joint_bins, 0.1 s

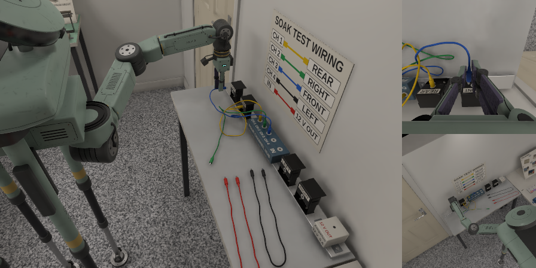R joints -71 105 86 71 -103 -98 1, 726 344 102, 0 0 -100, 3 100 0, 10. Torso joints 575. Base. Camera 374 -657 756, 19 73 -66, 97 -26 -1

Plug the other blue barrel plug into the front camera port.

132 126 131 124 130 130 128 1 128 128 128 128
